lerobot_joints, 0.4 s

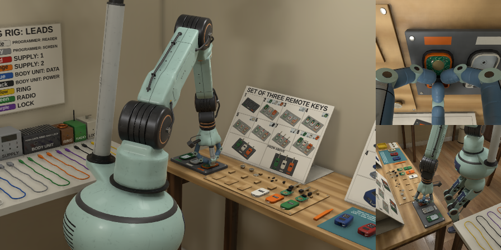R joints -45 44 100 -20 24 -16, 376 382 18, 13 6 -99, 20 98 8, 9, tips 0 -12 132, 11 6 132, -11 6 132. Torso joints 287. Base. Camera -509 -1327 770, 40 87 -30, 91 -41 2
{"j1.pos": -44.9, "j2.pos": 44.1, "j3.pos": 100.0, "j4.pos": -19.9, "j5.pos": 24.3, "j6.pos": -16.2, "grip.pos": 6, "thumb_x.pos": 0.0, "thumb_y.pos": -12.1, "thumb_z.pos": 132.3, "index_x.pos": 10.7, "index_y.pos": 5.9, "index_z.pos": 132.5, "middle_x.pos": -11.1, "middle_y.pos": 5.9, "middle_z.pos": 132.1, "t1.pos": 286.7, "forward.pos": 0.0, "left.pos": 0.0, "turn_left.pos": 0.0}

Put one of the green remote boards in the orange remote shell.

{"j1.pos": -44.9, "j2.pos": 44.2, "j3.pos": 100.4, "j4.pos": -20.2, "j5.pos": 24.0, "j6.pos": -15.9, "grip.pos": 0, "thumb_x.pos": 0.0, "thumb_y.pos": -11.0, "thumb_z.pos": 131.3, "index_x.pos": 7.7, "index_y.pos": 2.9, "index_z.pos": 130.4, "middle_x.pos": -7.1, "middle_y.pos": 4.1, "middle_z.pos": 130.1, "t1.pos": 286.6, "forward.pos": 0.0, "left.pos": -0.1, "turn_left.pos": 0.0}
